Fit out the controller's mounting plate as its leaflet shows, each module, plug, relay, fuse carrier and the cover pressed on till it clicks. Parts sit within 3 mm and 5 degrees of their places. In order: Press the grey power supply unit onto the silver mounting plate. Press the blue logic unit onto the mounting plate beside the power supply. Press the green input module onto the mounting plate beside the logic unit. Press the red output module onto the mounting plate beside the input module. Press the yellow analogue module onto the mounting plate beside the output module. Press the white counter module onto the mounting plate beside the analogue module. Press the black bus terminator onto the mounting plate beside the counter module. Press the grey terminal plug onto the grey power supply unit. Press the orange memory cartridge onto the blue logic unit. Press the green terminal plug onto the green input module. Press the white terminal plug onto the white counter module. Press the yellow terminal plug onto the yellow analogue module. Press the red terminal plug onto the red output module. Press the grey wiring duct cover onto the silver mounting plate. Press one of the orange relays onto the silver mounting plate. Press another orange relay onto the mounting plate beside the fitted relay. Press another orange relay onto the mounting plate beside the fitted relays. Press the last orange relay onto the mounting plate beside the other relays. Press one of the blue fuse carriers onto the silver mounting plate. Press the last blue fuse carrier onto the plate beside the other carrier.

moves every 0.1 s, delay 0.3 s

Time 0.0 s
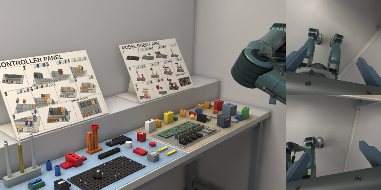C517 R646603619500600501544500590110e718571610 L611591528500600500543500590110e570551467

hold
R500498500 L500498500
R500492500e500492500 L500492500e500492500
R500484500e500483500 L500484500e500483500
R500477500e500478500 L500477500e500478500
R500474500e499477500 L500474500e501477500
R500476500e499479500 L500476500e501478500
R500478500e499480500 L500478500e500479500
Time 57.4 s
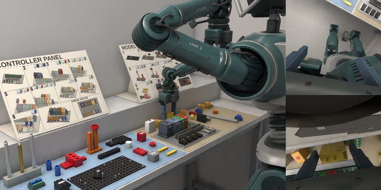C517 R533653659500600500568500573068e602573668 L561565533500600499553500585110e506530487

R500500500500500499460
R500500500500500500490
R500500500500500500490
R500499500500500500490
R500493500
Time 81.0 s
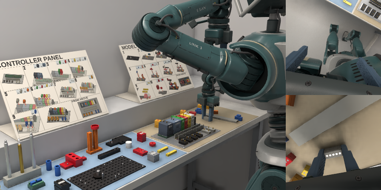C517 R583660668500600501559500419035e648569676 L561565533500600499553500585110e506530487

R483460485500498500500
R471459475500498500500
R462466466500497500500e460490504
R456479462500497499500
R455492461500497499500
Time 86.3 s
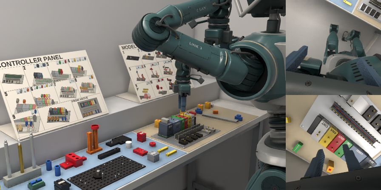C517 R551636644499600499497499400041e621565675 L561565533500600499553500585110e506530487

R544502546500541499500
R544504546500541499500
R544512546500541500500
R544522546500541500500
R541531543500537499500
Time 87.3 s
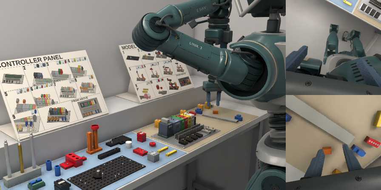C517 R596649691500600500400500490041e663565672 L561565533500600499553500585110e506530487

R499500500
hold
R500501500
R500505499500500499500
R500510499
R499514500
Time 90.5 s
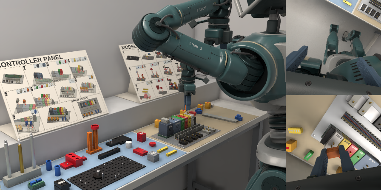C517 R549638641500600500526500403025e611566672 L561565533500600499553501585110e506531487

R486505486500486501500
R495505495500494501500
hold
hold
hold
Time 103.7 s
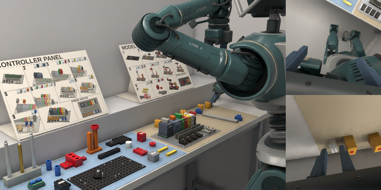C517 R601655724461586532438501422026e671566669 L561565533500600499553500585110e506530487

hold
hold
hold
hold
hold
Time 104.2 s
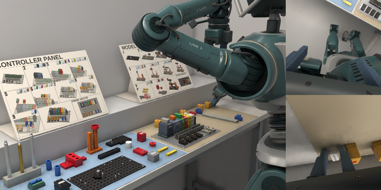C517 R601658724461586532438501421026e670566669 L561565533500600499553500585110e506530487

hold
hold
R500499500
R500492500
R500483500
R499470498
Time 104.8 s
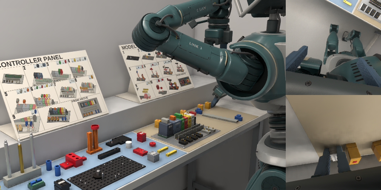C517 R601658724461586531438501421015e670566669 L561565533500600499553500585110e506530487

R497459495
R491460485500501500500
R484469472
R477483460500502500500
R473495451
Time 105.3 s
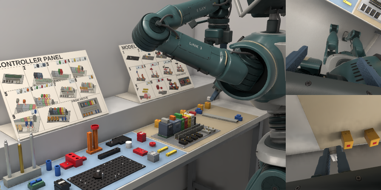C517 R601646723461586532438501421015e675563667 L561565533500600499553500585110e506530487

R470500447499502500500
R470500447499503500500
R470500447500503500500
R470500446500503500500e470504515 Le500500500
R470500446
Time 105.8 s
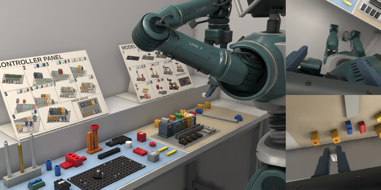C517 R588637700462586533436501424015e676562666 L561565533500600499553501585110e506530487

R470499447500502500500
R471502446499503499500
R471501447499503500500
R473500451e443511505
R477500458500501500500e447508501
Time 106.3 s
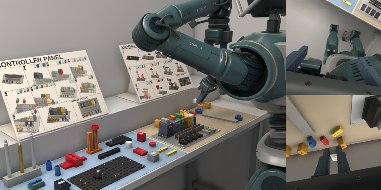C517 R570638668464586535432501427015e652567675 L561565533500600499553501585110e506530487

R484501472500501500500
R492503485
hold
R499501499
hold
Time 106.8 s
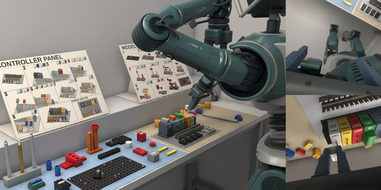C517 R557638646465587535429500429015e629572676 L561565533500600499553500585110e506531487

R500500500
hold
R500503500
R500506499
R500507499500501500500
R500507500
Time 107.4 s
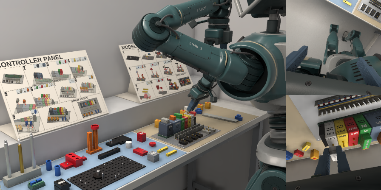C517 R557639645465587535429500429015e629572676 L561565533500600499553500585110e506531487

R500508500
R500508500
R500508500
R500511500
R501512500
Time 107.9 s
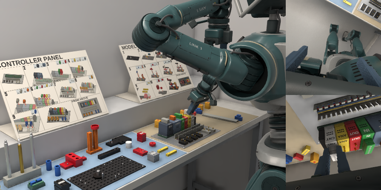C517 R557642645465586536429500430015e628574675 L561565533500600499553500585110e506531487

R500510500
R500504500
R500498500
R500497500
hold
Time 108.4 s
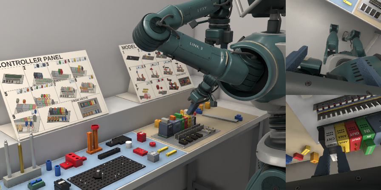C517 R557643645464586536429500430015e628575675 L561565533500600499553500585110e506531487

R500496500
hold
R500496500500500500510
R500496500500500500506
hold
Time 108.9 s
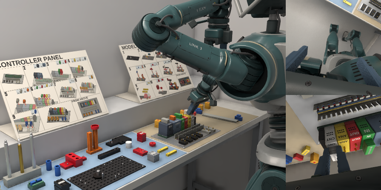C517 R557643645465587535429500430015e628575675 L561565533500600499553500585110e506531487

hold
R500500500
R500493500
R500486500e500491501
R500485500e501489502
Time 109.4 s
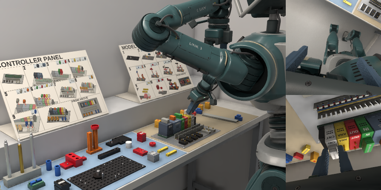C517 R557641645465587535429500430021e628574675 L561565533500600499553500585110e506531487

R501488502499499499531
R503495510496494496500
R505500520493488492500
R508503531491481487500e530483502
R510504538489477483500e524484501
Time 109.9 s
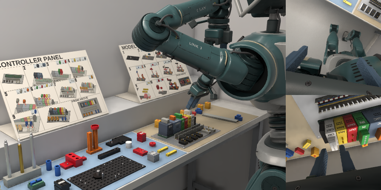C517 R557635646465588534430500429031e629570676 L561565533500600499553500585110e506530487

R512512542489475481500e509491500
R513522544491473480500
R511530537493477483500
R508533524496484488500
R504526512499492493500
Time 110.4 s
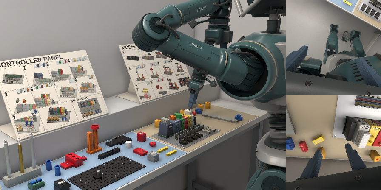C517 R563641668488599504467500406052e640564677 L561565533500600499553500585110e506530487

R502516504
R501508501
R500502500
hold
hold
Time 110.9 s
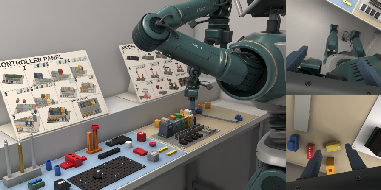C517 R566652675500600499481499402052e634567676 L561565533500600499553500585110e506530487

R500505500
R500510500
R500515500500499500500
R499516500
R499511500
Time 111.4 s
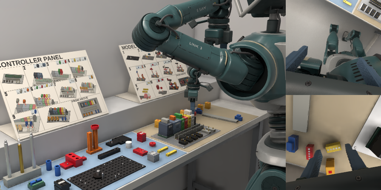C517 R565655675500600500481500402052e633568676 L561565533500600499553500585110e506530487

R500504500500500500460
R500501500500500500460
R500500500500500500460
R500500500500500500460
hold
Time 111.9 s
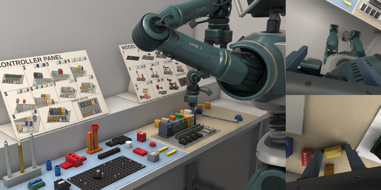C517 R565659675500600500482500402046e632570676 L561565533500600499553500585110e506530487

hold
R500498500
R500491500
R500482499500499500500
R497468492500493500500
R492456482500485500500
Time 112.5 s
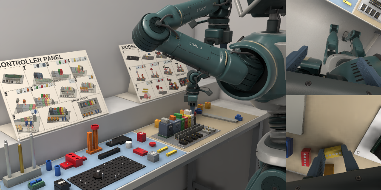C517 R565659675500600500482500402035e632570676 L561565533500600499553500585110e506530487

R485453466500471500500e491480501
R480459453500459500500
R477474448500455499500
R477489449500456499500
R483504460500466500500
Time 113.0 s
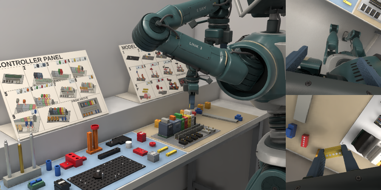C517 R561641666499600500507500400035e632563677 L561565533500600499553501585110e506531487

R489512475499479501500
R495514488499490500500
R498511497500497500500
R500507500
hold
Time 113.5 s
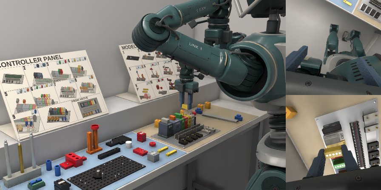C517 R551637643500600499570500428035e616563674 L561565533500600499553500585110e506531487

hold
hold
R499502500
R499504500
R499506499
R500507500
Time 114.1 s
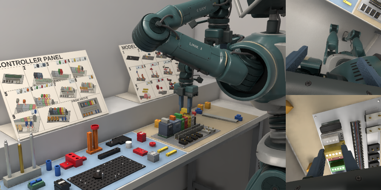C517 R551640642500600500570500429035e615564674 L561565533500600499553500585110e506531487

R500507500
R500508500
R500508500
R500511500
hold
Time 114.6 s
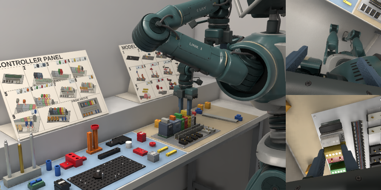C517 R550643642500600500570500429035e614565673 L561565533500600499553500585110e506531487

hold
R500504500e500499500
R500498500e502495501
R500496500
R500496500500500501500
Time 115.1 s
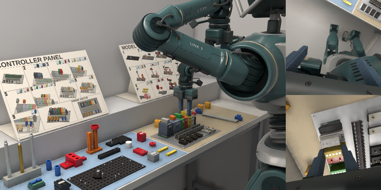C517 R551643642500600500570500429035e614566673 L562565533500600500553500585110e506531487

hold
hold
R500496500500500500510
R500496500500500500509
hold
hold
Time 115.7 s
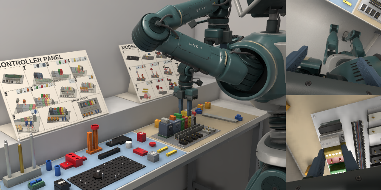C517 R551643642500600500570500429035e614565673 L561565533500600499553500585110e506530487

R500500500
R500493500
R500487500
R501488500
R501493502500499500508
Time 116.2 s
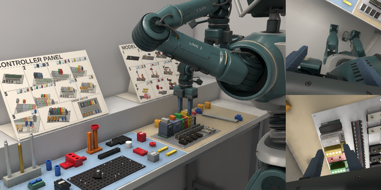C517 R551642642500600500570500429044e615564673 L561565533500600499553500585110e506530487

R504497512500498500500
R508499524500496500500
R514500539500493500500
R518500551500491500500
R521500557500490500500
